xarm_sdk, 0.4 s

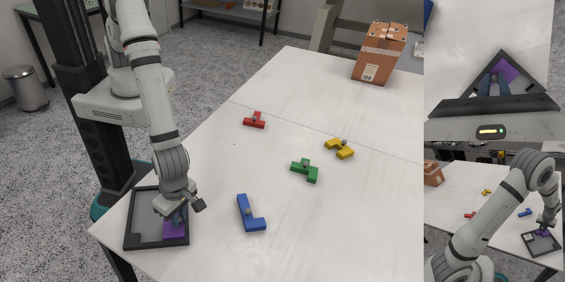R 413 -432 46, 0 0 -100, -39 -92 0, 18. Base. Camera 609 -805 686, -20 73 -66, 96 27 1
arm.set_servo_cartesian([413.4, -432.3, 45.8, -179.9, 0.0, -23.0])
arm.set_gripper_position(135)
base.move(0.0, 0.0, 0.0)

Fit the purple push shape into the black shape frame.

arm.set_servo_cartesian([413.5, -432.3, 45.6, -180.0, -0.1, -23.0])
arm.set_gripper_position(220)
base.move(-0.2, 0.0, 0.0)
